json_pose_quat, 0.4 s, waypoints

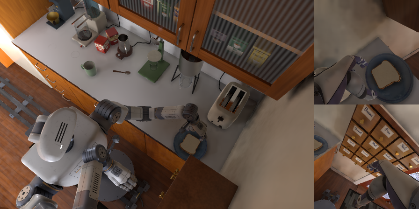R 289 51 345, 0 0 -100, 100 0 0, 96, tips 15 -12 123, 21 106 124, 4 106 125, -13 107 122, -28 104 102. L 456 475 139, -13 0 -99, -99 -1 13, 80, tips 15 1 124, 23 -94 125, 6 -94 125, -10 -40 67, -21 -39 60. Base. Camera 464 22 1376, -22 36 -91, 83 56 2
{"right": {"position": [0.289, 0.051, 0.345], "rotation": [0.000, 0.707, 0.707, 0.000], "gripper": 0.096, "thumb": [0.015, -0.012, 0.123], "index": [0.021, 0.106, 0.124], "middle": [0.004, 0.106, 0.125], "ring": [-0.013, 0.107, 0.122], "little": [-0.028, 0.104, 0.102]}, "left": {"position": [0.456, 0.475, 0.139], "rotation": [0.047, 0.710, -0.701, -0.047], "gripper": 0.080, "thumb": [0.015, 0.001, 0.124], "index": [0.023, -0.094, 0.125], "middle": [0.006, -0.094, 0.125], "ring": [-0.010, -0.040, 0.067], "little": [-0.021, -0.039, 0.060]}, "base": [0.000, 0.000, 0.000]}

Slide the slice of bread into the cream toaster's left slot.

{"right": {"position": [0.289, 0.050, 0.344]}, "left": {"position": [0.487, 0.440, 0.071], "rotation": [0.100, 0.708, -0.692, -0.099], "middle": [0.006, -0.095, 0.125]}}
